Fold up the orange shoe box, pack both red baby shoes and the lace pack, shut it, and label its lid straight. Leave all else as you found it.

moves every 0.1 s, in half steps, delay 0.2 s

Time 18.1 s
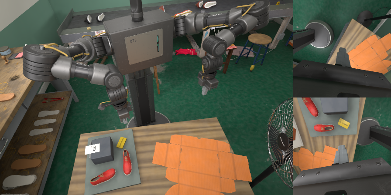C546 R459672376500600500464500593000e408571367 L568672419500600500536500407000e616578447

hold
R519514504500492500500 L511512481500520500500
R543530507500482500500 L528528459500540500500
R569546509500472500500 L547544437500562500500
R582554510500466500500 L557554423500576500500
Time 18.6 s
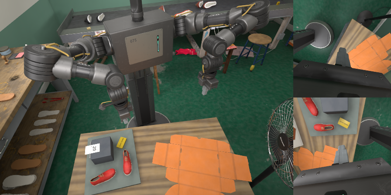C546 R461674377500600500460500592000e413572365 L569673417500600500528500404000e617580447

R587560511500464500500 L558558415500584500500e489532473
R587562514500464500500 L557558413500586500500
R585560512499464498500e601546500 L556554414497586499500
R585560515499462498500e598544506 L557556416497586499500
R587560514500462500500e597546512 L557556413497586499500
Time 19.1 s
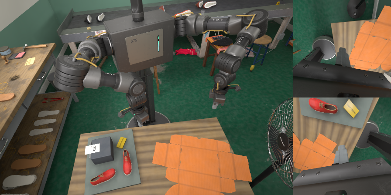C546 R479686379499600500439500579000e432582362 L582685400500600501471501404000e615587442

R587560514500462500500e590550516 L557558413498586501500e467552455
R587560511499462498500e588552520 L556556412498586501500e463566455
R585564512501462497500e586552527 L557558413497586499500e453574452
R577570511500464500500e577556528 L556560414497586499500e436580444
R565580507500464500500e568564529 L552572419499584498500e412594437
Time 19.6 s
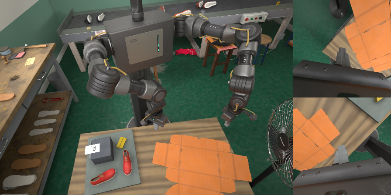C546 R500701383499600500417500555000e456593365 L596699380499600501415500447000e608598432

R540588499499466498500e541580518 L535594438499574498500e400614442
R522594493499470498500 L516612456497562499500
R504580492499478498500e491592501 L500600476497542499500
R501558494499484498500e486578500 L493574486497526499500
R498536497e482556498 L493546493499512498500
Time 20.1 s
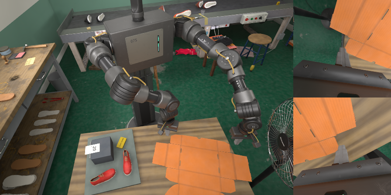C546 R515723383499600500404499526000e470615372 L606722363499600501401499513000e582629417

R502526499e495536503 L492530498
Re497522502 L494516499
R502506499500500500500 Le504500502
L499504498498500501500
hold
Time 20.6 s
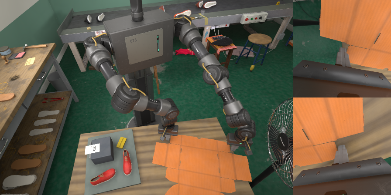C546 R514730383500600500402500522000e468623371 L605730362500600501402500521000e576637417

hold
hold
R511504498 L494504506
R519502497 L491502511e517484500
R523502494 L488502511
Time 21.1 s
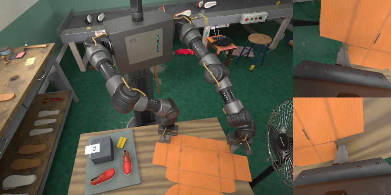C546 R514730383500600500402500521000e467623371 L605730362500600500402500521000e578636417

R515500497 L490500507
R511494498 L491494504
R508488497 L489488502
R502486499499496496500 L487490513501498502500
R491490501499492496500 L480496528501492502500e547482516
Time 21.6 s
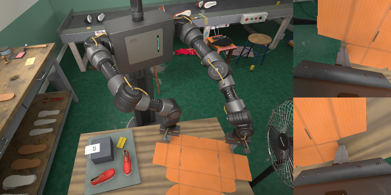C546 R517730382499600500402499521000e470623373 L604730363501600499402501521000e582632418

R479496505501488497500 L470498545502488503500
R472498505499484498500 L463500556502484503500
R467498505501482497500 L459498564501482504500
R465498505499480496500 L455500569501480504500
R463498506501480497500 L450498570501480504500
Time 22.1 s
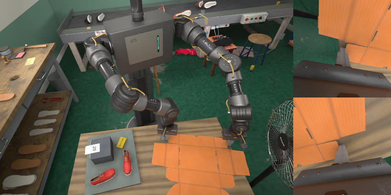C546 R512729383499600500401499514000e466621370 L601728371502600500401502514000e595627424

R465498505501478497500 L448500569499478503500
R466498503501478497500 L448500569499478503500
R466498503501478497500e461508485 L448502569501478504500
R469498504501478497500 L446502567501480504500
R469498504501480497500 L445502568502480503500
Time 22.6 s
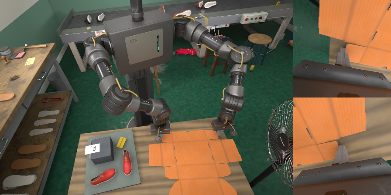C546 R501729384499600500400499494000e457620366 L590728389502600499400502494000e611626437

R472498502499480496500 L446500563502480503500
R469500501499482498500 L460500558501480502500
R476500500500486500500 L468500546501484502500
R484500501500490500500 L475500531501490502500
R490500499500494500500 L487500516501494502500
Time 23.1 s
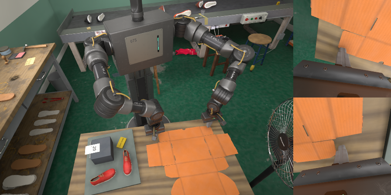C546 R494728384500600500402500479000e451620364 L579728403501600500402501479000e614628442

hold
hold
hold
R504500499500504500500 L509486496500514500500
R507500500500506500500 L521474488500526500500
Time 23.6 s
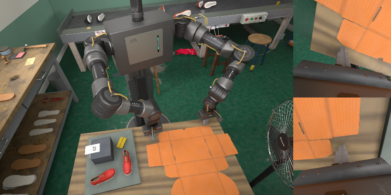C546 R492728384500600500403500474000e450619363 L576728407500600500404500473000e615629443

R510500501500510500500 L540474473500526500500
R512500499500514500500 L551486461500514500500
R514500500500514500500 L555500453500506500500
R514500500500514500500 L551510451
R512500499500510500500 L531520464
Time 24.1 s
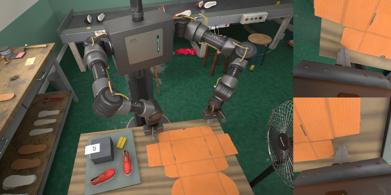C546 R494728384500600500402500482000e451620364 L584724401500600500401500488000e616625443

R507502500500508500500 L512526478
R504508499 L497524492
R503512501 L496520498
R502510499
hold
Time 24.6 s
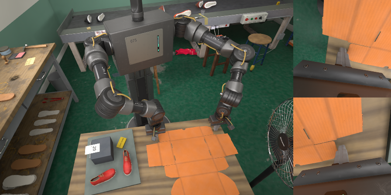C546 R496729384500600500401500488000e452621365 L589729395500600500401500488000e614627440

hold
R510502501 L492500498
R518502502 L482500498
R521502503 L481502496
R514500503 L489500498
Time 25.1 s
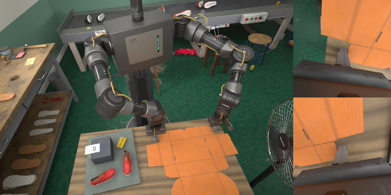C546 R497730384499600500401499488000e453622365 L589730395500600500401500488000e613628440

R511496502 L492494498
R511490502 L490490499e501488497
R504490502501498497500 L484490506499498503500
R497492502501494497500 L477494516499494503500
R489496502502490496500 L467498530499490503500
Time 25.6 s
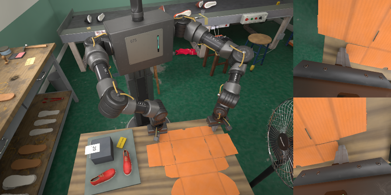C546 R499729384498600500401498488000e455622366 L587729395501600500401501488000e613627439

R484498501501488497500 L461500538499488503500
R482498502501486497500 L459500542499488503500
R484498501501486497500 L459500540499486503500
R488498501499488496500 L464500532501488504500
R494498502499490496500 L470500523501492504500
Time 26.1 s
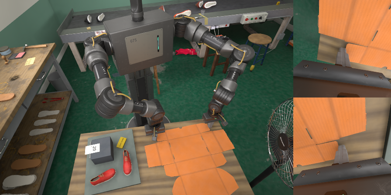C546 R494729384498600500402498479000e451621364 L581729403502600500402502479000e615629442

R499498503 L479500512
R506498501 L486500504499498503500
hold
hold
hold
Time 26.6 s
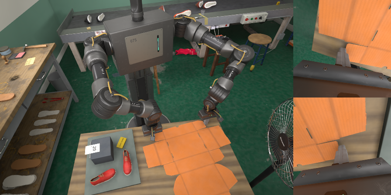C546 R491729384499600499403499474000e450620363 L577729407501600500403501474000e615630443

R508490502 L489490498
R509478503 L489480498
R513468505e506472498 L485468496
R516464506 L483464497
R522462507 L479462495
R527464508 L474466493
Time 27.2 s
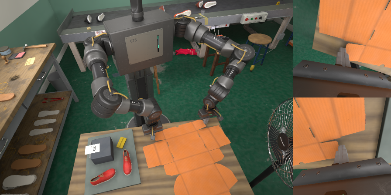C546 R492725384499600499403499474000e451616363 L576724407501600500404501474000e615627442

R533468509 L467470491
R537472509502500499500 L462474490e482480473
R544478511 L458480487e475476466
R544486511 L458486487e471476464
R544492511 L456490489e470482467
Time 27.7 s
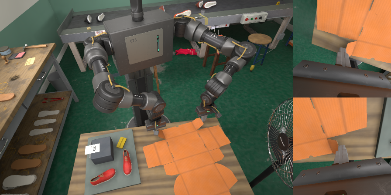C546 R498717386499600500403499474000e454611364 L570717406501600500403501474000e613623439

R544496511501500497500 L456496489499500503500
R545504513504500488500 L456506489498500511500
R544514511506500477500 L456514489496500522500
R538522510507500471500 L460522491493500529500
R536526510507500471500 L463524489491500530500
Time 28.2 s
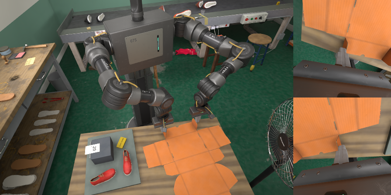C546 R509715389502600501404503474000e461611367 L560715403498600499404498474000e607620432

R530530509505500475500 L470530491492500524500
R526532507504500481500 L476532492493500519500
R522538507504500488500 L478540496
R518542505 L482542495
R511536502 L488536496
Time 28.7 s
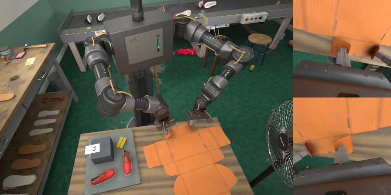C546 R517722391523597506406524474000e454621365 L551722400477597494406476475000e611629438

R506526501 L494524499
L498512501
R501508502
L498508501501500502500
hold
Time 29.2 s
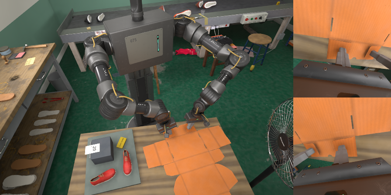C546 R519728391526596507407526475000e454627366 L549728399476597493407475475000e609634438

hold
hold
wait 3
R498502501499500503500e507490500 L501502502502500499500
R481474496498500511500 L519472507503500491500
R459440489496500519500 L542440513505500482500
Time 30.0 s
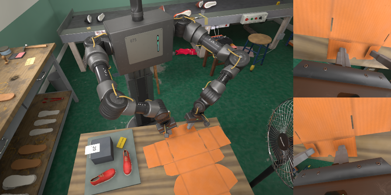C546 R519728391525596507407526475000e455626366 L549728399475597493407474475000e609634438

R434424481493500526500 L567424517507500474500e516424492
R414436476492500527500 L582436522508500473500e514430496
R408460456492500524500 L598460506508500476500e519442507
R414482430496500519500 L607484483507500481500
R442500404497500514500 L600502447504500488500
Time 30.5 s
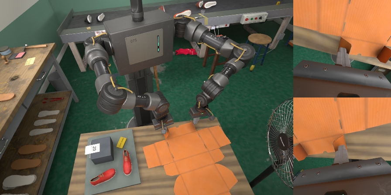C546 R509717389511599503404511474000e455613364 L560717402490599497404489474000e612623437

R469510386498500508500 L582508418503500493500
R493514379 L566510398501500494500
R507516375e511506502 L555514388
R518514380 L546516385
R522514382 L541516386
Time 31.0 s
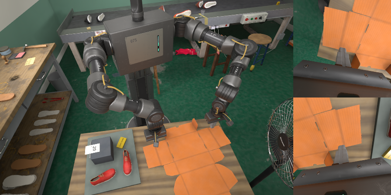C546 R496716366500600500403500474000e447609362 L582716389499600500404499474000e610618435

R520514400e535538513 L535514402
R514510423e532534512 L525510426
R505506458e520520508 L513506458
Re509508503
hold
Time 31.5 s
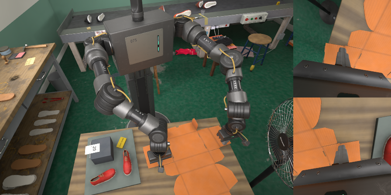C546 R500720338500600501404501474000e456616365 L592720363500600501403500474000e587623418

L501500502
hold
R504510492 L502512492
R507528481e525538512 L505532482501500502500
R508544480501502502500e533556521 L503544476e404562475
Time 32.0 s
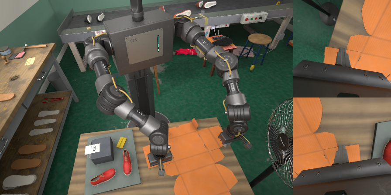C546 R501719338500600500404500474000e456616365 L593720362500600500403500474000e586624418

R507548488 L501542480e426556487
R504538495 L498534489499502498500e460540498
R504526502 L497526499e478530503
R508516504 L492518498
R515508504 L485508496
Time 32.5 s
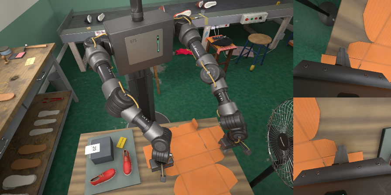C546 R502729334500600501403500475000e462627370 L593729358500600501403500475000e570636415

R519502504 L481502493
R515502504 L485502496
R509498503 L493498497
R509492503e496502501 L493492497
R509484503 L493484497
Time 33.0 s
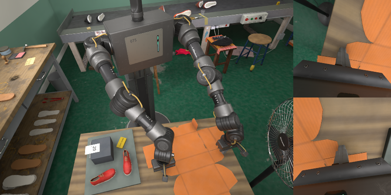C546 R504730335499600500403499475000e465628372 L590730358500600500403500474000e568637414

R509478503 L491478497
R511470505 L486472497
R515466504 L483466497
R521462505 L481464496
R524464508 L475464495
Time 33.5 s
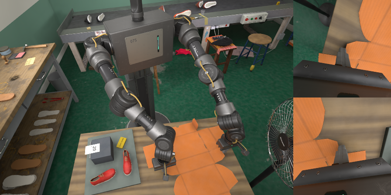C546 R505726335499600500403499475000e464626371 L590726358501600500403501474000e570634414

R531466510 L468466492
R536470510 L463470491
R541476511 L460478491
R545484513 L456484489
R548492514 L453492488
